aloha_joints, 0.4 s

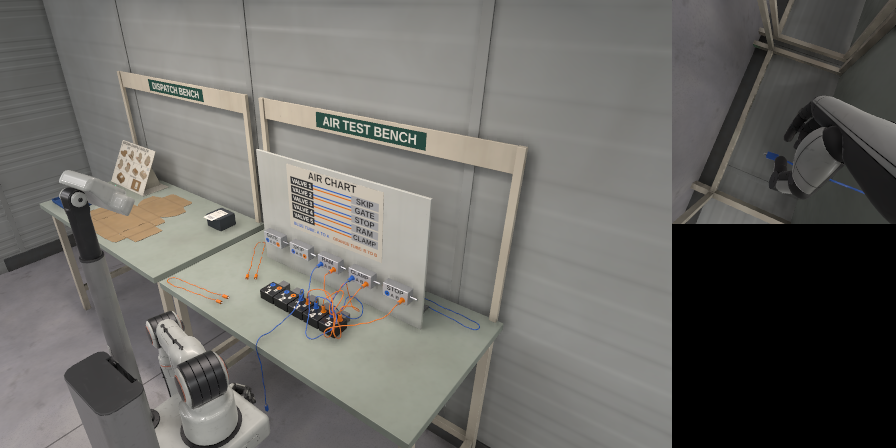R joints -76 95 96 -132 90 87, 398 255 540, 71 -61 -37, 65 76 0, 18, tips 24 38 155, 24 95 157, 9 62 105, -14 57 94, -30 55 85. Torso joints 547. Base. Camera -395 -867 2063, 68 57 -46, 64 -77 -2
[-1.324, 1.653, 1.673, -2.303, 1.568, 1.524, 0.14, 0.024, 0.038, 0.155, 0.024, 0.095, 0.157, 0.009, 0.062, 0.105, -0.014, 0.057, 0.094, -0.030, 0.055, 0.085, 0.547, 0.000, 0.000, 0.000]

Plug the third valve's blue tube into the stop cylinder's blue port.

[-1.254, 1.690, 1.660, -2.394, 1.591, 1.542, 0.14, 0.024, 0.038, 0.155, 0.024, 0.095, 0.157, 0.009, 0.062, 0.105, -0.014, 0.057, 0.093, -0.030, 0.055, 0.085, 0.547, 0.000, 0.000, 0.000]
